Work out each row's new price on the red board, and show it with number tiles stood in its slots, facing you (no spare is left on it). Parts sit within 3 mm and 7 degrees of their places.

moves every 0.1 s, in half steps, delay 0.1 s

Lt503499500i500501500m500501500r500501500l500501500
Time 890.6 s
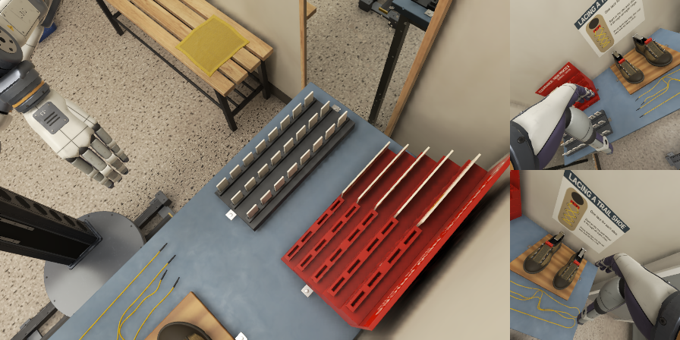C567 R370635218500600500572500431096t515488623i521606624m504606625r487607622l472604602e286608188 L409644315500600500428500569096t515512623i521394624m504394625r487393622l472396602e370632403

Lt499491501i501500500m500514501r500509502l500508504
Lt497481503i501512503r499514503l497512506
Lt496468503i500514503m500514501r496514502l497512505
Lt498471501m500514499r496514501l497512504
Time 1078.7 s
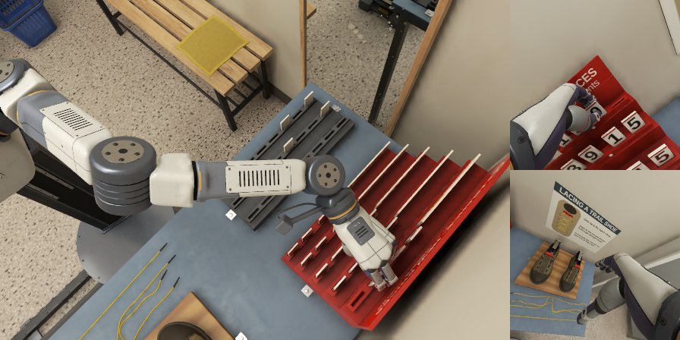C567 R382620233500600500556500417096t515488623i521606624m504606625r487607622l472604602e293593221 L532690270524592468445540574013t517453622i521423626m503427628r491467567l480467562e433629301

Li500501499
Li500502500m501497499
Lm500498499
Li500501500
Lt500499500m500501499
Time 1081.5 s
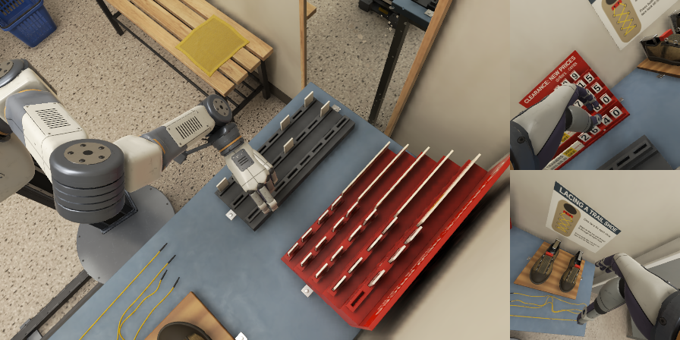C567 R382620233500600500556500417096t515488623i521606624m504606625r487607622l472604602e293593221 L474706315525591467446542573016t516457623i521425625m504425625r491467567l480467562e428622297

L423550560e539558528
L423552560e540568532
L423556560e538582536
L426558555500500500500e538582546
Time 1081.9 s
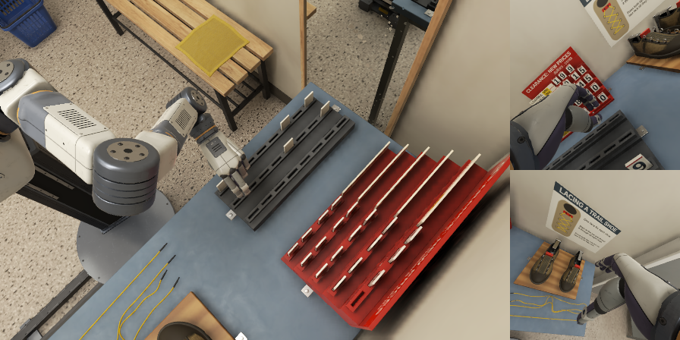C567 R382620233500600500556500417096t515488623i521606624m504606625r487607622l472604602e293593221 L457717327526591466446542573016t516457623i521425625m504425625r491467567l480467562e436636304

L438556547e535570556
L457552534e531548557
L475548519e522532543
L488548509
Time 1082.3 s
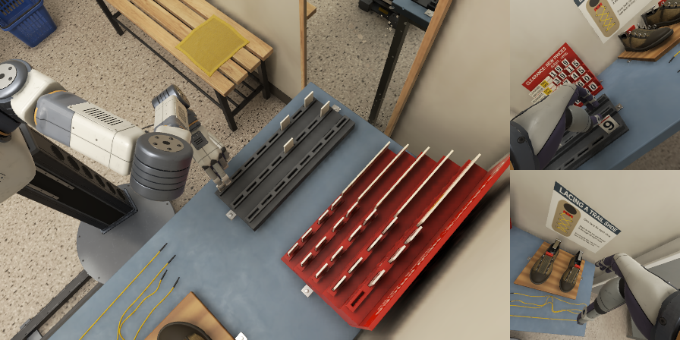C567 R382620233500600500556500417096t515488623i521606624m504606625r487607622l472604602e293593221 L446729336526590466446543572016t516457623i521425625m504425625r491467567l480467562e443648315

L498538502
L500526500
L500514500
L500506500
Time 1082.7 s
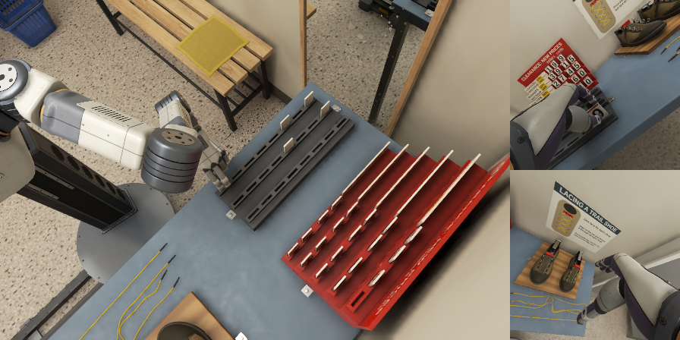C567 R382620233500600500556500417096t515488623i521606624m504606625r487607622l472604602e293593221 L445736337526591466446542573016t516457623i521425625m504425625r491467567l480467562e443652316

hold
hold
hold
hold
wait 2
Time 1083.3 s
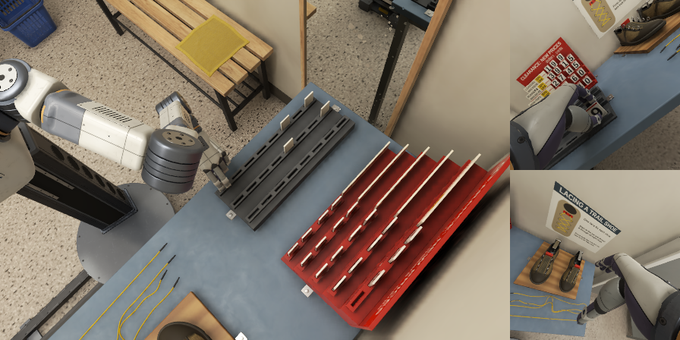C567 R382620233500600500556500417096t515488623i521606624m504606625r487607622l472604602e293593221 L445736337525591466446542573016t516457623i521425625m504425625r491467567l480467562e443652316

L500498500
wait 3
Lt502489496i501502501m499503501
hold
Lt502490496i502503501
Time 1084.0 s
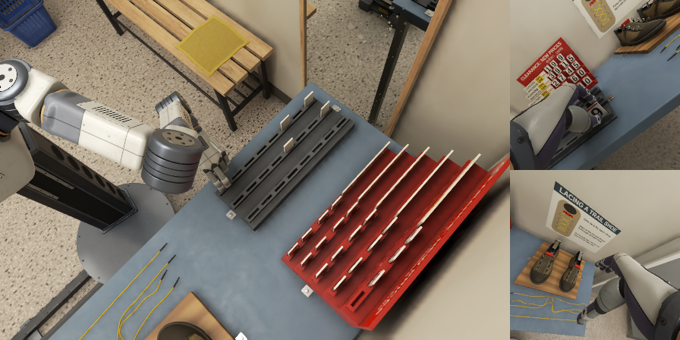C567 R382620233500600500556500417096t515488623i521606624m504606625r487607622l472604602e293593221 L445736337525591466446542573011t517452622i521426626m504426626r491467567l480467562e443652316

Lt501494497m500503501
Lt501496497i500502500
Li500502500m500503500
Lt501497497m500503500
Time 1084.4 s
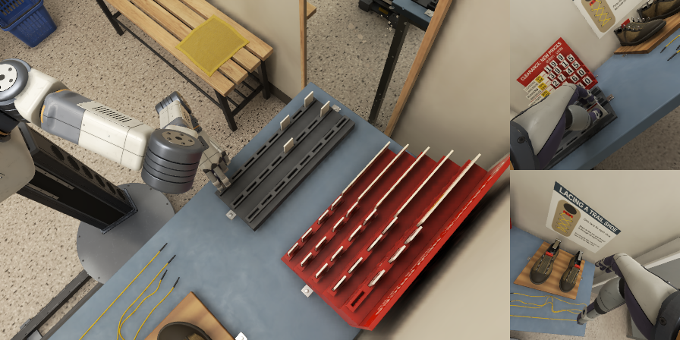C567 R382620233500600500556500417096t515488623i521606624m504606625r487607622l472604602e293593221 L445736337525591466446542573000t519444618i523428627m503430627r491467567l480467562e443652316

Lt501497497
Lt501496496i500502500m500503500
Lt501494495m500503500
Lt500493495
